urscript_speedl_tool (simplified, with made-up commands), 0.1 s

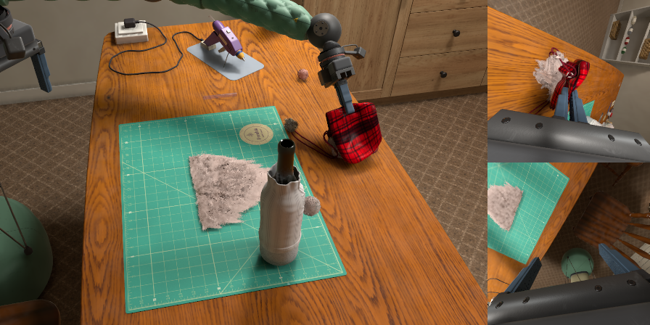R -377 488 691, 0 100 0, -55 0 -84, 110. L 267 758 1040, 30 70 -65, 12 -71 -70, 5. Camera 861, 0 67 74, 100 0 0

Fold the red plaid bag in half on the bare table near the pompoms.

right: speedl(in_tool([0.000, 0.000, 0.000, 0.00, 0.00, 0.00]), a=5)
right: rq_move(0)
left: speedl(in_tool([0.003, -0.170, -0.049, -0.30, -0.18, -0.10]), a=5)
left: rq_move(255)
